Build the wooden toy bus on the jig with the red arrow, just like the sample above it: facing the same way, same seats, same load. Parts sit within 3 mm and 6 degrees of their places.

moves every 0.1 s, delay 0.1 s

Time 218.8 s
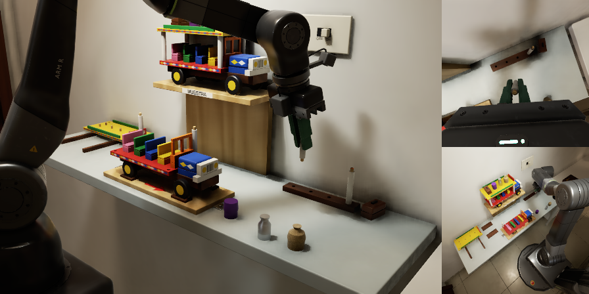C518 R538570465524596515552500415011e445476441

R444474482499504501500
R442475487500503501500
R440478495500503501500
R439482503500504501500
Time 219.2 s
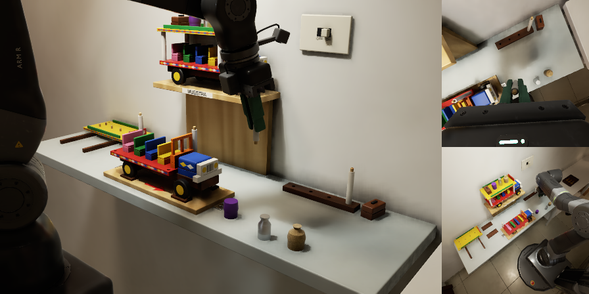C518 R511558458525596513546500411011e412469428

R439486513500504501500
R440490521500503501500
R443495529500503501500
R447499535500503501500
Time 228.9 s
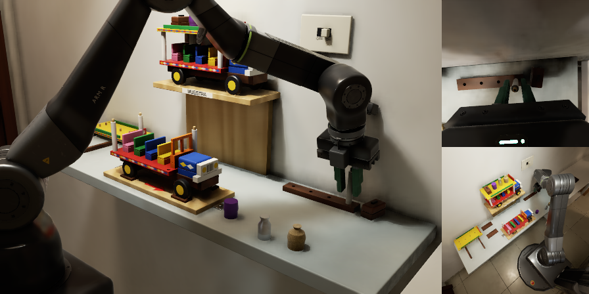C518 R566597466518596521576500435024e475494446

hold
R499498500500500500476
hold
hold
hold
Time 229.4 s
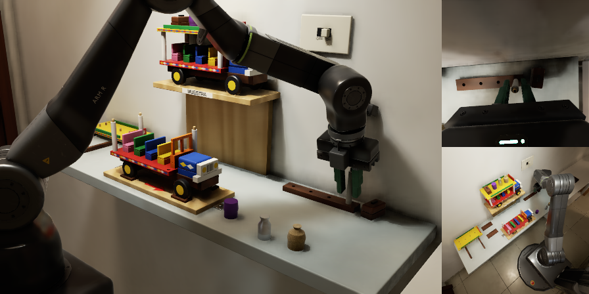C518 R567597466518596521576500435024e476494446

hold
hold
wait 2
R499490500
R499481500
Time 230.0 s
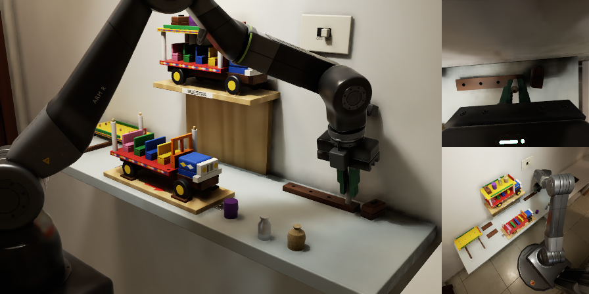C518 R567597466518596521576500435011e475494446

R497475499
R493474498
R480477495
R464482493
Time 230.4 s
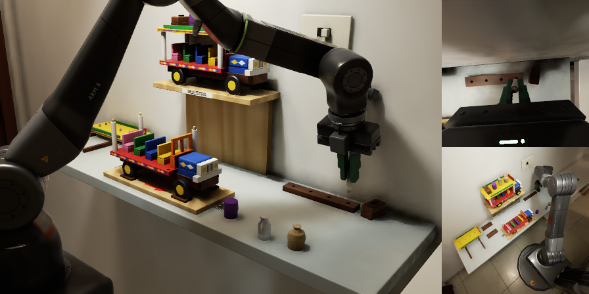C518 R565587465518596521576500435011e469489444

R451485490
R443488488
R440490488
R440491490
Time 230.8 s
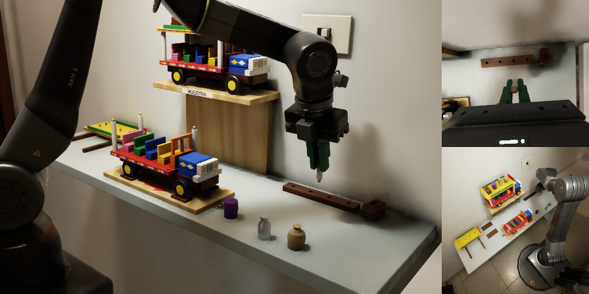C518 R546581461519596521576500435011e454480441

R440490491
R439490491
R439490492
R439489494
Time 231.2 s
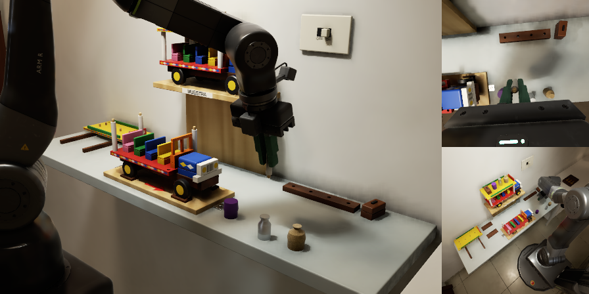C518 R520577456519596521576500434011e431472434

R439489497
R440489500
R441489505
R443489511
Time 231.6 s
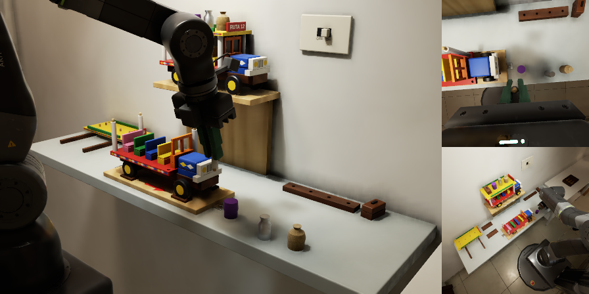C518 R493573455519596521576500434011e404469425

R452490522500500501500
R465491532
R482495540
R496498542
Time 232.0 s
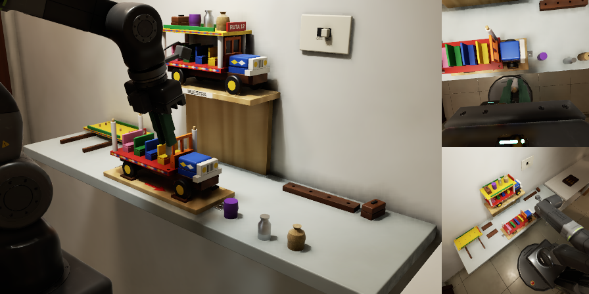C518 R471568465519596520575499434011e391472408

R502504532
R502507519
R501505508
hold
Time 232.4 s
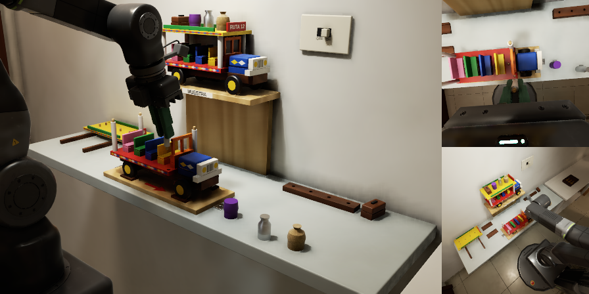C518 R471570476518596521575500434011e397471412

hold
hold
R500500501
R500506501
R500516502
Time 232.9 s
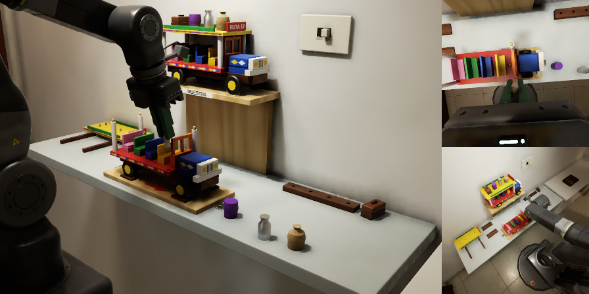C518 R471571477518596521575500434011e398471413

R500523502
R500523501
R499517500
R500510500
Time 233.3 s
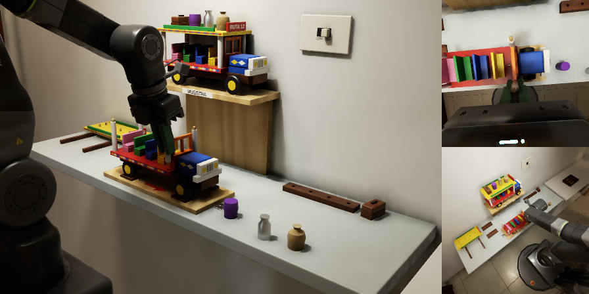C518 R471580477518596521575500434011e401470417

R500505500
R500504500
hold
R500502500499500501500
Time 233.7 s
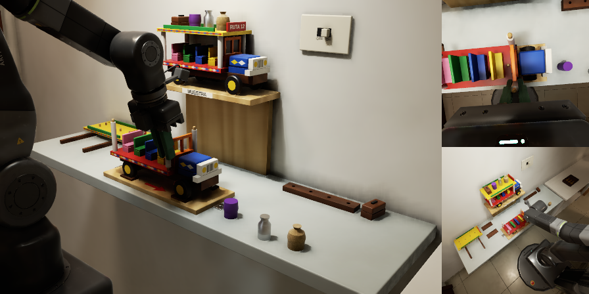C518 R471582477518596521575500434011e403470419

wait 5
R500500500
hold
hold
R501502500
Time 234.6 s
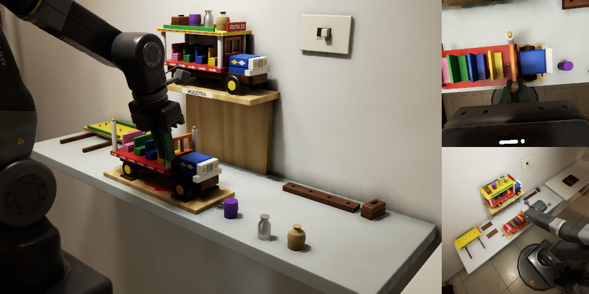C518 R471582477517596520575500434011e403470420

R501504500500500500514
R500503500500500500510
hold
hold
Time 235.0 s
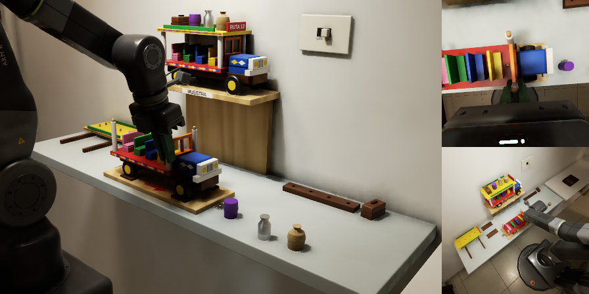C518 R471583477517596520575500434021e404470420

hold
hold
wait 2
R500490500
R499479499
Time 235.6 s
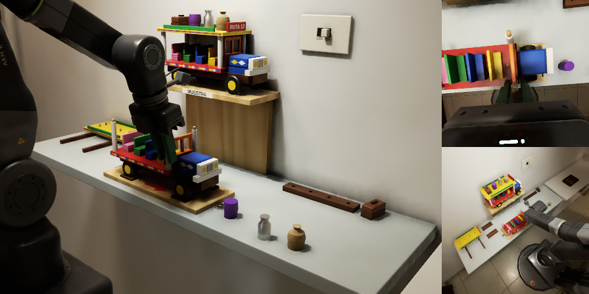C518 R471582477517596520576500434021e403470419

R495468495
R492461493500500500540
R489459499500500500540
R485463509499500500540
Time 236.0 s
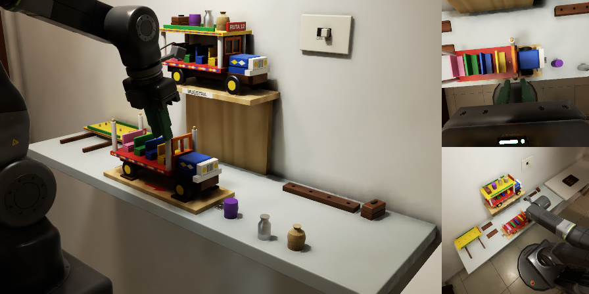C518 R469568475518596521575500434021e396471411

R481473526499500501540
R478484541499500501540
R477495550499500501521
R477501554499500502500
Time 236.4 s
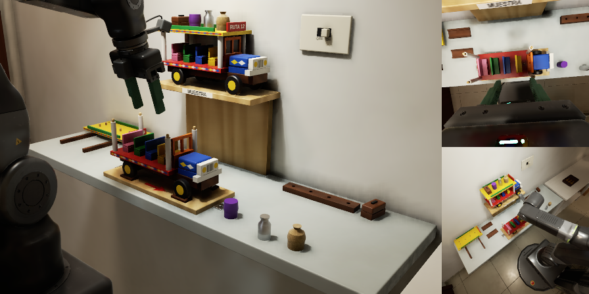C518 R459558491517597519575499434063e401472407

R478506556
R478509556500499502500
R477512556500499502500
R478513556499500501500
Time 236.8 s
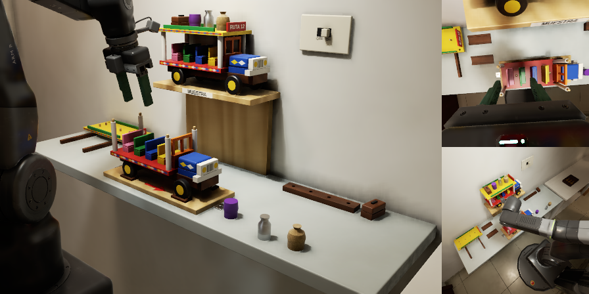C518 R450560512515597517576500435063e408470420

R478515556499500501500
R478517556500500502500
R479518555500500502500
R479518554
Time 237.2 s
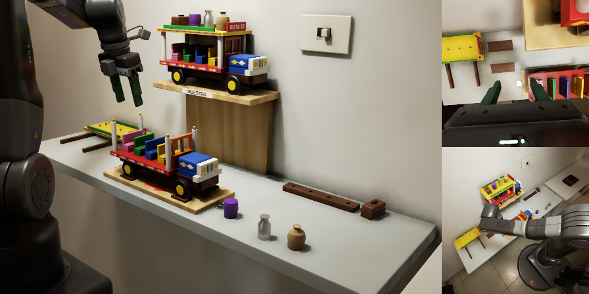C518 R440566536514598515575500434063e411470443

R479519554500500501500
R479520554500500502500
R479521553
R479521553499500501500
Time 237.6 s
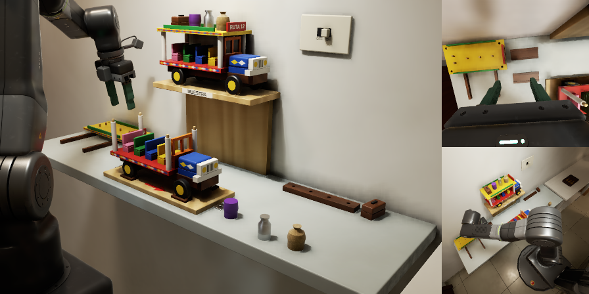C518 R429576563512598514575500434063e408479472

R479522553
R480522552500500501500
R482521548500499502500
R485521542
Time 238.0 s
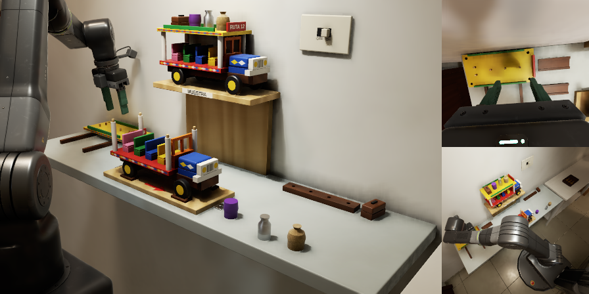C518 R420585585511599512575500434063e404492493

R490519528
R495515515
R499507505
R500502501
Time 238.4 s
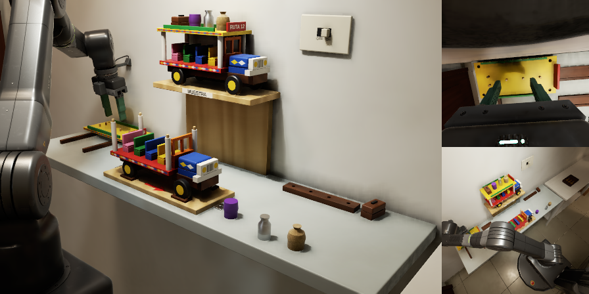C518 R417592594510599512576500435063e403499501

hold
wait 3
R500498498
R500498497
hold
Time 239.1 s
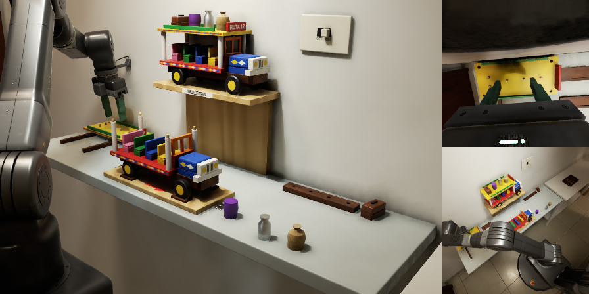C518 R417592594510599512576500435063e403499501

hold
hold
R500507500
R500516500499501500500
R500520500
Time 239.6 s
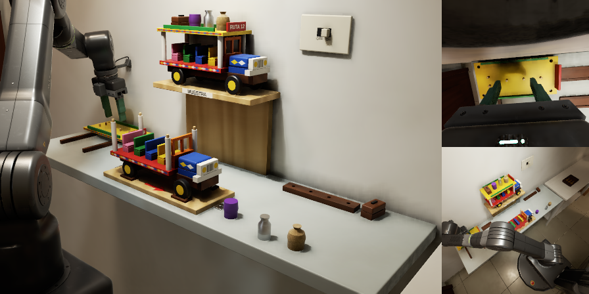C518 R417594594510599512575500434063e402501503

R500517499
R500509498
R500502499
hold
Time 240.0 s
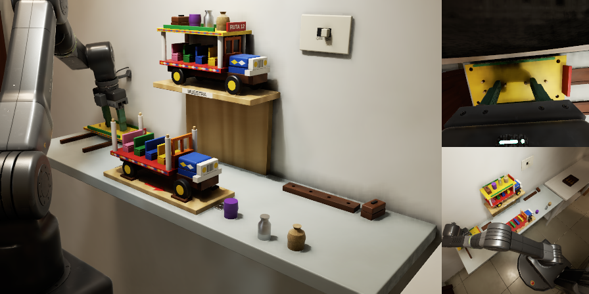C518 R417600594510599511575500434063e402502504

R500499499500500500460
R500499499500500500460
R500499499501500500460
hold
hold
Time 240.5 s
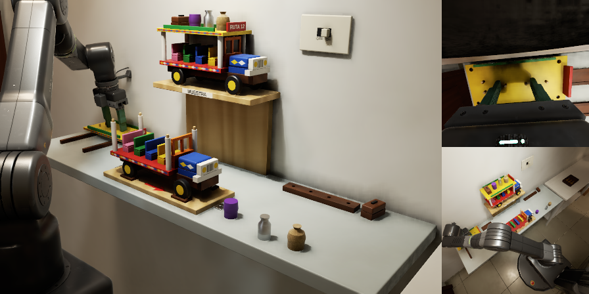C518 R417600594510599512575500434051e402502504

R500498499500500500490
R500498499500500500490
R500499499500500500490
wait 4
R500489498
R500478498
